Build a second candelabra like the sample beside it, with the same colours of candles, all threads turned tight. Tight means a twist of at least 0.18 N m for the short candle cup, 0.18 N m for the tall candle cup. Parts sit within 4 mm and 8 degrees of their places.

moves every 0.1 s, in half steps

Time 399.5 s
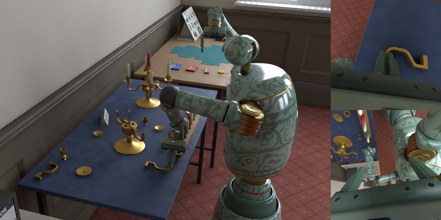C527 R566643696496576435600500495110e612656747 L510744584482570431403500525008e510654576

L510426493509486500500
L522420495517472497500
L532418512530460496500
L534422537542452499500
L529424568549450504500
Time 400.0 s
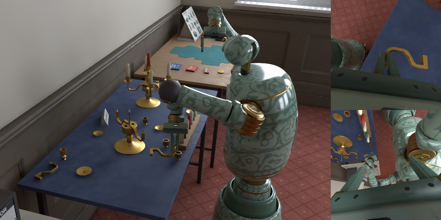C527 R566642696496576435600500495110e612656747 L517724589502586449400499495008e509640558

L519428594553452509500
L505434616558456513500
L491442627561462516500
L475454633563466522500
L460464633563470526500
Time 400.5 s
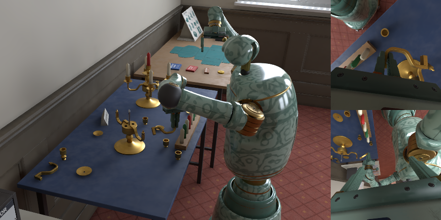C527 R566642696496576435600500495110e612656747 L515709619497600500408497460008e508640549

L442476629563474531500
L429486619563478535500e488548503
L415500606564482538500
L406510592562484539500
L415514567551488534500
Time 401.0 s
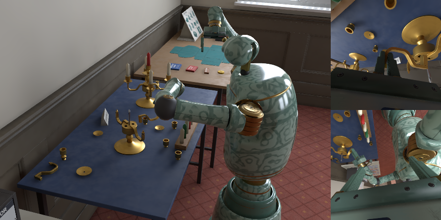C527 R566642696496576435600500495110e612657747 L494709647465581547417497444008e505653550

L435514543537492525500
L464510521521496516500
L488504508
hold
hold
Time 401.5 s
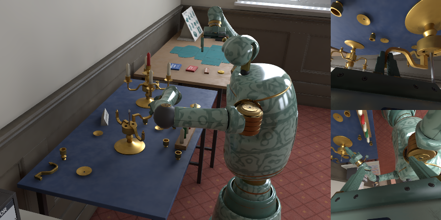C527 R566642696496576435600500495110e612657747 L488710651457571556419496441008e505662549

L497508497
L496516494500502500500
L496516494
L499510497
L501506498
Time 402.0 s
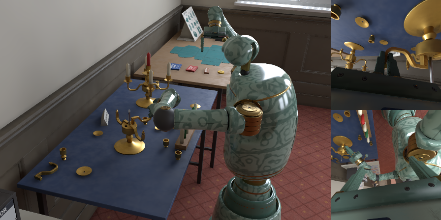C527 R566642696496576435600500495110e612657747 L487714650457571556419497442008e505664548

L503506499
L501504498
hold
hold
hold
L500510500500500500500
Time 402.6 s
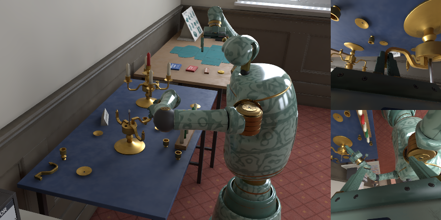C527 R566642696496576435600500495110e612657747 L487715650457571556419497442008e505665548

L500522500
L501526498
L503518499
L503510499500500500500
hold
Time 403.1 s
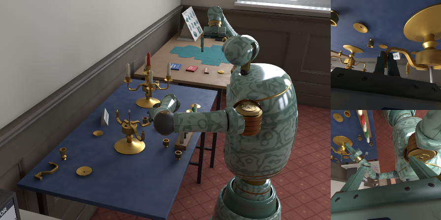C527 R566642696496576435600500495110e612657747 L487720650458571556419497442008e505669548

hold
hold
L500498500500500500518
hold
hold
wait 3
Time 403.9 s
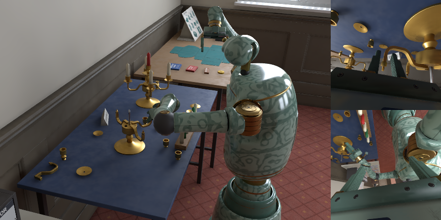C527 R566642696496576435600500495110e612657747 L487720650458571556418498442026e505669548

L512472483
L520446465500500500510e500458465
L509434447501498498500e504448447
L488440435500496496500
L451454419496490494500
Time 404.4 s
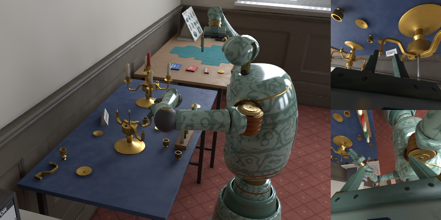C527 R567642696496576435600500495110e612657747 L488708640458571556419499441036e505660538

L422466406493486490500
L406474396492482490500
L408480393489480491500
L411490390487476490500
L420498390486474487500
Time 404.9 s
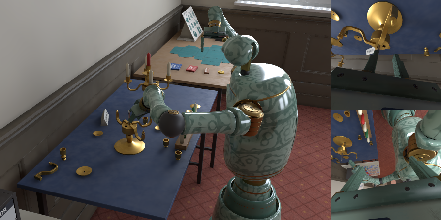C527 R566642696496576435600500495110e612657747 L466702614457579543430500429036e510655521

L436506403488476488500e514484473
L457510426492482490500
L477508459494490495500
hold
hold
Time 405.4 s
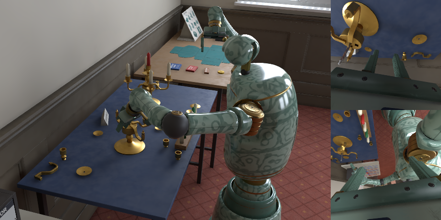C527 R566642696496576435600500495110e613656747 L456704598458585532440500420036e513653517

hold
hold
hold
B501501499
B504502495
B508505490
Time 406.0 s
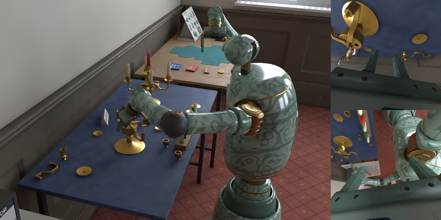C527 R567642696496576435600500494110e613656746 L455704599458585532439500420036e512653517

B513508485
B517510480
B520512476
B523513472
B525514470
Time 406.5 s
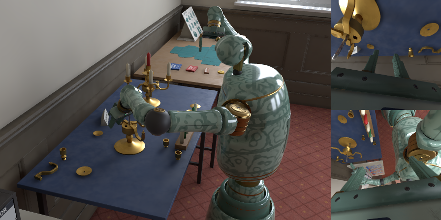C527 R564642696491576435599500487110e613656742 L445704607460585535434500425036e495653522

B526515469
B526515468
B526515469
B525514470
B522513473
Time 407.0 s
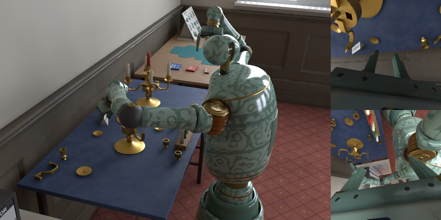C527 R559642696484576437597500475110e614656737 L432704621464585539426500433036e472653531

B519511477
B516510481
B512507485
B508505491
hold
